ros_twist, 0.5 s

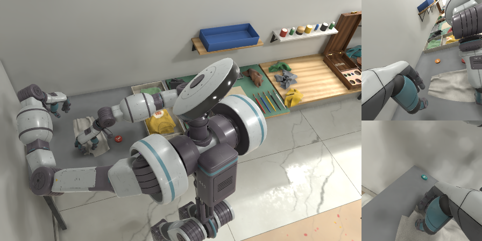R 595 255 22, 1 2 -100, 29 96 2, 28, tips 21 32 153, 30 80 155, 6 82 154. L 780 299 172, -1 0 -100, -37 93 0, 26, tips 21 -35 153, 30 -81 155, 6 -81 154. Base. Camera -381 511 1531, 45 -42 -78, -58 -81 10

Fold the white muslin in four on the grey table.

right_twist: {linear: {x: -0.003, y: -0.008, z: 0.000}, angular: {x: 0.00, y: 0.00, z: 0.00}}
right_gripper: {position: 0.010}
right_thumb: {thumb_x: 0.001, thumb_y: 0.014, thumb_z: 0.000}
right_index: {index_x: 0.000, index_y: -0.017, index_z: 0.000}
right_middle: {middle_x: 0.000, middle_y: -0.015, middle_z: 0.000}
left_twist: {linear: {x: 0.000, y: 0.000, z: 0.000}, angular: {x: 0.00, y: 0.00, z: 0.00}}
left_gripper: {position: 0.026}
left_thumb: {thumb_x: 0.000, thumb_y: 0.000, thumb_z: 0.000}
left_index: {index_x: 0.000, index_y: 0.000, index_z: 0.000}
left_middle: {middle_x: 0.000, middle_y: 0.000, middle_z: 0.000}
cmd_vel: {linear: {x: 0.000, y: 0.000}, angular: {z: 0.000}}
